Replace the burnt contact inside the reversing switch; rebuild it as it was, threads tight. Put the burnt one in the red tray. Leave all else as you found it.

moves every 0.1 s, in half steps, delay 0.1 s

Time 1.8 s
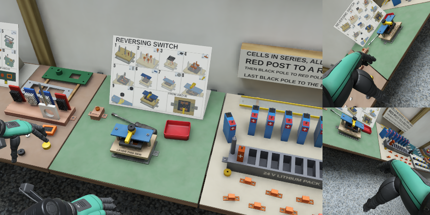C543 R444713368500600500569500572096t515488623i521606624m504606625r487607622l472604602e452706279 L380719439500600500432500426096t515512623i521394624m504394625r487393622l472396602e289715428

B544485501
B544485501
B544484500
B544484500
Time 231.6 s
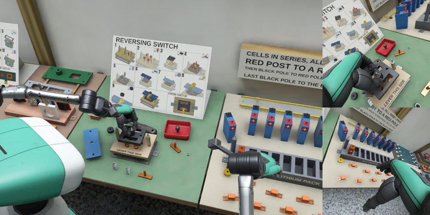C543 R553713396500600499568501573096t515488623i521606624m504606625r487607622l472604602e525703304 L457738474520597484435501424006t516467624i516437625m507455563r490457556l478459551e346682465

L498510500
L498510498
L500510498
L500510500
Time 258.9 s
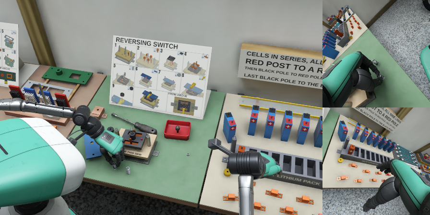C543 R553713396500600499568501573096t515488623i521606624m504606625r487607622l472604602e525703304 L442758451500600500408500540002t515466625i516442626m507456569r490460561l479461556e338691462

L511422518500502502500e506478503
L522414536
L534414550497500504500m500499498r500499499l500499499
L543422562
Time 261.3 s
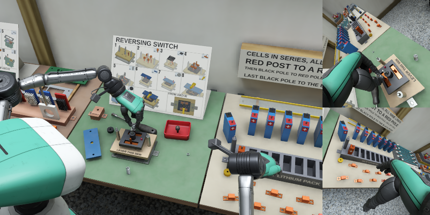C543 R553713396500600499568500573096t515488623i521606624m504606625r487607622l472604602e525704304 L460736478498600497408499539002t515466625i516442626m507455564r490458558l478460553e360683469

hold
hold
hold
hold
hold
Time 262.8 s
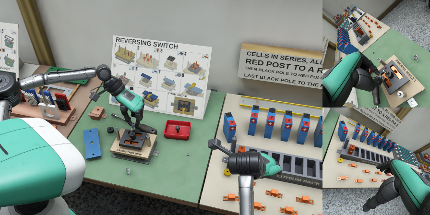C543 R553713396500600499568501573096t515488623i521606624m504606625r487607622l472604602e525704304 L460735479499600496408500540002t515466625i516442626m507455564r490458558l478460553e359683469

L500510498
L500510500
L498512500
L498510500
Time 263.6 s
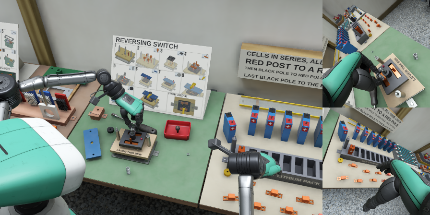C543 R553713396500600499568501573096t515488623i521606624m504606625r487607622l472604602e525704304 L459739479500600496408502540002t515466625i516442626m507455564r490458558l478460553e359685469

L500510500
L500510500
L500510500
L500508500
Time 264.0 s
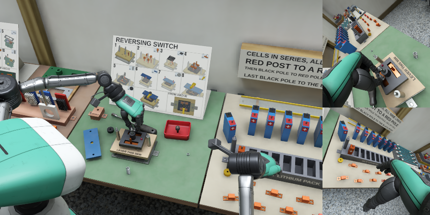C543 R553713396500600499568501573096t515488623i521606624m504606625r487607622l472604602e525704304 L460742479500600495408502540002t515466625i516442626m507455564r490458558l478460553e359686469

hold
hold
Lt501494499i501506498
Lt500498499i500502499
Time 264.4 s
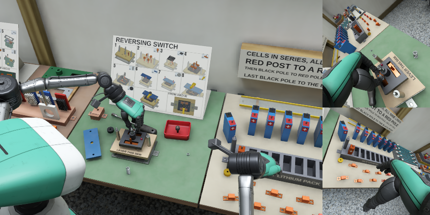C543 R553713396500600499568500573096t515488623i521606624m504606625r487607622l472604602e525704304 L460743479500600496408502540002t515466625i516442626m507455564r490458558l478460553e359686469

Lt500501500i500499500
Li500498500
Lt500501500i500498500
Lt500502500i499497500
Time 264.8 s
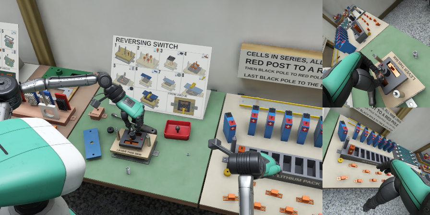C543 R553713396500600499568501573096t515488623i521606624m504606625r487607622l472604602e525704304 L460743479500600496408502540004t515468625i516441626m507455564r490458558l478460553e359686469

Lt500505500i499494500m500500502r500500501l500500501
Lt500506500i499493500m500501505r500501504l500501504
Lt501503500m499500504r500501504
Li500498500m499501506r500500504l500500503
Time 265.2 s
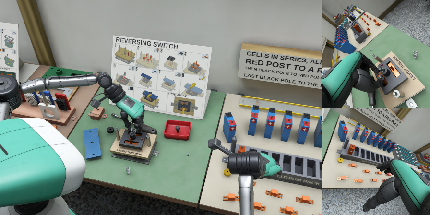C543 R553713396500600499568501573096t515488623i521606624m504606625r487607622l472604602e525704304 L460743479500600496408502540010t515471625i515437626m507455566r490459558l478460553e359686469

Lm500501505r500499503l500500502
Lr500500502
Lm500500502r500500502l501500502
hold
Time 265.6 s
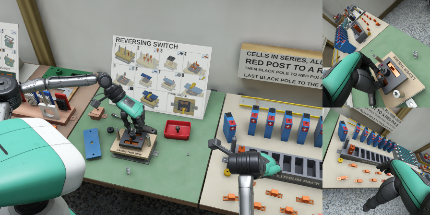C543 R553713396500600499568501573096t515488623i521606624m504606625r487607622l472604602e525704304 L460743479500600496408502540013t515473625i515433626m507457573r490459564l478460558e359686469

L498494500r500500502
L498480498r500501501l500501501
L499462496
L497448481e492478497
L493446466500496500500
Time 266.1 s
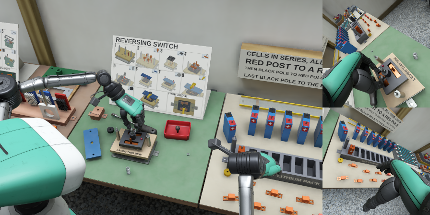C543 R553713396500600499568501573096t515488623i521606624m504606625r487607622l472604602e525704304 L459739478500600496408502540013t515473625i515433626m506457574r490460566l479461560e358685469

L493464466500472502500
L496486477500448502500
L495502481498434502500
L495506481497432504500e472480487
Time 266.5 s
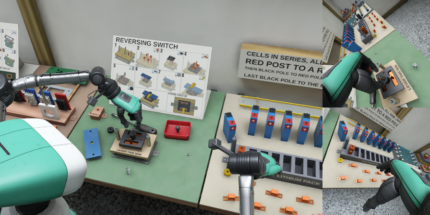C543 R553713396500600499568500573096t515488623i521606624m504606625r487607622l472604602e526704305 L458732473500600496404501528013t515473625i515433626m506457574r490460566l479461560e353681467

L496510473497432504500
L496514465499430504500
L493520458501430504500
L492514460504430503500
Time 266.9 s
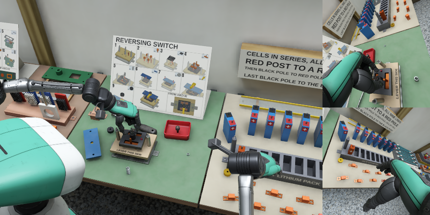C543 R553713396500600499568501573096t515488623i521606624m504606625r487607622l472604602e525703304 L457733469500600495402499480013t515473625i515433626m506457574r490460566l479461560e349678465

L492514460504430501500
L494514463502428502500e556468507
L494516461500428502500e572462506
L494516463499428504500e585462504
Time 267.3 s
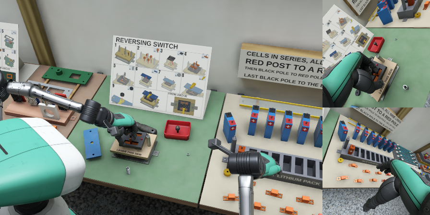C543 R553713396500600499568501573096t515488623i521606624m504606625r487607622l472604602e525703304 L456737460501600498424500435013t515473625i515433626m506457574r490460566l479461560e355673466

L495512469499430504500e589472500
L498508475499430504500e590474496
L497510481501430504500e590482493
L497510483503434505500e589486486
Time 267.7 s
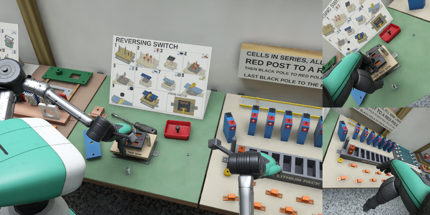C543 R553713396500600499568501573096t515488623i521606624m504606625r487607622l472604602e525704304 L455740453501600498471499404013t515473625i515433626m506457574r490460566l479461560e373667466

L494532473504456503500
L494554465502482502500
L494558473
L498544489
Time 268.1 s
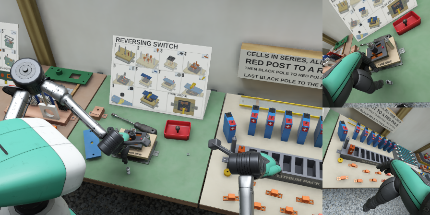C543 R553713396500600499568501573096t515488623i521606624m504606625r487607622l472604602e525703304 L454745448500600500502500400013t515473625i515433626m506457574r490460566l479461560e388667465

L498524498
hold
hold
hold
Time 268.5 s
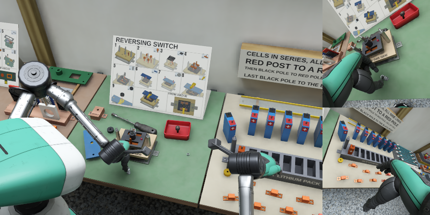C543 R553713396500600499568501573096t515488623i521606624m504606625r487607622l472604602e525703304 L454752446500600500502500400013t515473625i515433626m506457574r490460566l479461560e391670465

L502510498
L503522496500498500500
L502528498
L500524500e510506500
L500514500
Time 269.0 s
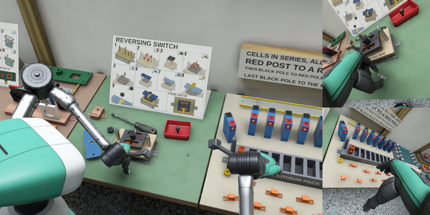C543 R553713396500600499568501573096t515488623i521606624m504606625r487607622l472604602e525703304 L454756445500600500503500400013t515473625i515433626m506457574r490460566l479461560e393672465

hold
L500500500
hold
hold
hold
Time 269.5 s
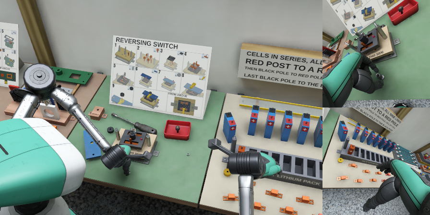C543 R553713396500600499568500573096t515488623i521606624m504606625r487607622l472604602e525704304 L454758445500600500503500400013t515473625i515433626m506457574r490460566l479461560e394672465

Lt500494500i501507500
hold
Lt499494500i500507500
Lt499494500i500507500
Lt500494500i501507500
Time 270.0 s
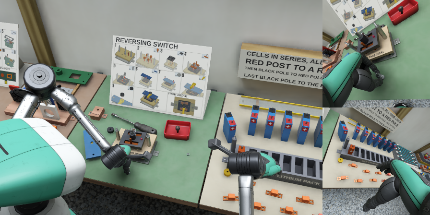C543 R553713396500600499568501573096t515488623i521606624m504606625r487607622l472604602e525704304 L454758445500600500503500400004t515467625i516440626m506457574r490460566l479461560e394672465

Lt501496498i501505498
Lt501492497i501508496m500500498r500500498l500499498
Li501508496m500500497r500500497l501500497
Lt501491497m500500497l501499497
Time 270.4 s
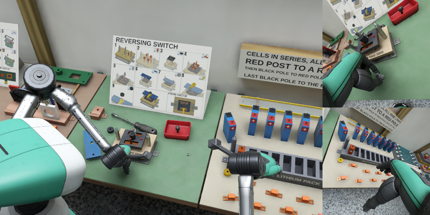C543 R553713396500600499568501573096t515488623i521606624m504606625r487607622l472604602e525704304 L454758445500600500503500400002t515466625i516442626m506457573r490460565l478461559e394672465

Lt501492498m500500497r500500497l501499497
L500496500m500500497r500500497
L500484500
L500468502i501507498m500500497r500500497l500500498
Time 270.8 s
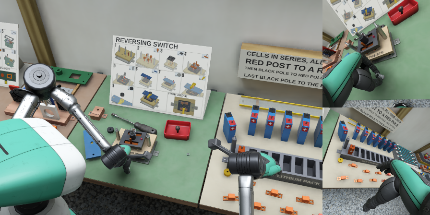C543 R553713396500600499568501573096t515488623i521606624m504606625r487607622l472604602e525704304 L454758445500600500503500400002t515466625i516442625m506456569r491460561l479460555e393672465

L501444508
L501426518500498498500m500500497r499499498l500500498
L503426529500484498500e473468494
L504438537500466500500
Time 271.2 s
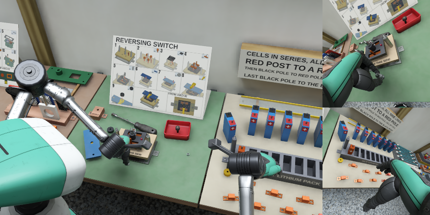C543 R553713396500600499568501573096t515488623i521606624m504606625r487607622l472604602e525704304 L454746448501600500505500400002t515466625i516442626m506456566r490460558l479460553e388668465

L506452539500448502500m500499499r500499499l500499499
L505462543500436502500
L508460552500430500500e526490488
L507458558502430500500e525476482
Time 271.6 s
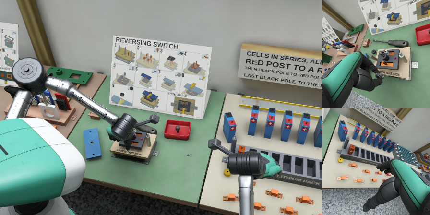C543 R553713396500600499568501573096t515488623i521606624m504606625r487607622l472604602e525704304 L455737455500600500536500407002t515466625i516442626m507455565r490459558l478459552e389665463

L505468554502438500500e525478482
L505484541502452500500
L504508525500472502500
L502524512
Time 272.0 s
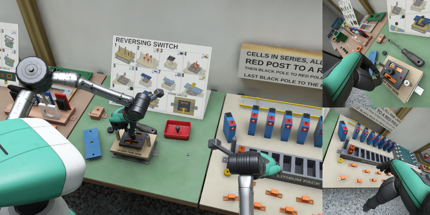C543 R553713396500600499568500573096t515488623i521606624m504606625r487607622l472604602e525704304 L457731466500600500574500433002t515466625i516442626m507455565r490459557l478459552e394662460

L499522506
hold
hold
L500500498
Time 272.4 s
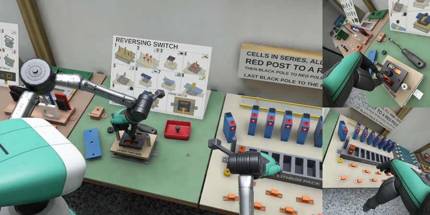C543 R553713396500600499568501573096t515488623i521606624m504606625r487607622l472604602e525704304 L457734468499600499575500434002t515466625i516442626m507455565r490459557l478459552e395664461

hold
L498502498500500502500
L496504497499500504500
L498508498
